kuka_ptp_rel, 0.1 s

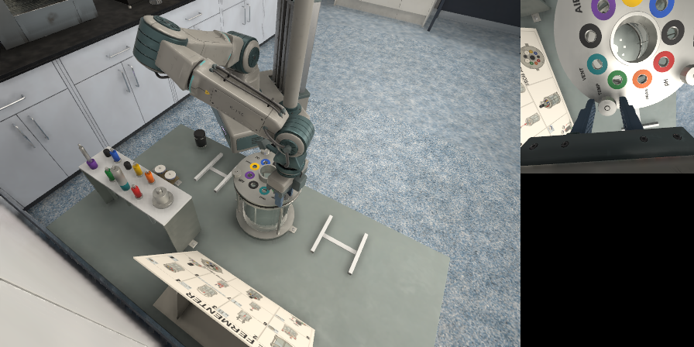R joints -36 63 76 105 -67 71 -165, 110 498 237, 0 0 -100, -88 -48 0, 37. Torso joints 589. Base. Camera 343 852 840, -26 -58 -77, -93 38 3

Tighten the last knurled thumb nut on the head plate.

; hold
